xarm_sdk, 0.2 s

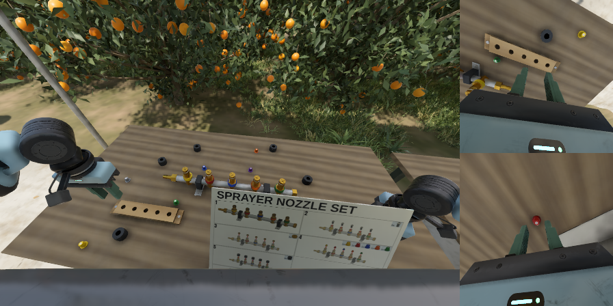R 322 -450 50, 0 0 -100, -89 45 0, 33. L 374 348 167, 0 0 -100, 1 100 0, 34. Base. Camera 151 0 571, 69 0 -72, 0 -100 0
right.set_servo_cartesian([322.4, -450.2, 49.9, -179.9, 0.0, -116.9])
right.set_gripper_position(254)
left.set_servo_cartesian([373.6, 348.3, 166.6, 179.8, 0.0, 179.6])
left.set_gripper_position(262)
base.move(0.0, 0.0, 0.0)

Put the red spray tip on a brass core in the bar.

right.set_servo_cartesian([322.4, -449.2, 32.9, -179.9, 0.0, -116.9])
left.set_servo_cartesian([373.7, 348.2, 166.4, 179.8, 0.0, 179.6])
